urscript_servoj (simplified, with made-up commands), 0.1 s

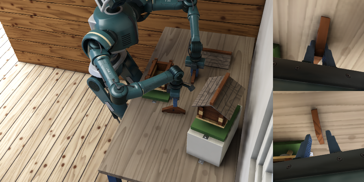R joints 76 41 -81 97 -100 91 38, 475 -184 92, -1 0 -100, 29 -96 0, 36. L joints 88 30 -111 94 -93 69 -16, 466 129 22, 0 0 -100, 99 17 0, 17. Torso joints 382. Base. Camera 924 -1248 1359, -38 59 -71, 88 47 -8
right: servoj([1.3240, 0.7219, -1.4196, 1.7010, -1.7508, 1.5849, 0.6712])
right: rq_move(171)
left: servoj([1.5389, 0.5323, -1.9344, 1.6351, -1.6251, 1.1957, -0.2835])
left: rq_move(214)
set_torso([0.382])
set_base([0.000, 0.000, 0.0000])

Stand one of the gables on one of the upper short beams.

right: servoj([1.3240, 0.7223, -1.4196, 1.7018, -1.7508, 1.5848, 0.6715])
left: servoj([1.5544, 0.5388, -1.9258, 1.6477, -1.6144, 1.2113, -0.2562])
left: rq_move(254)
set_base([0.000, 0.000, 0.0001])
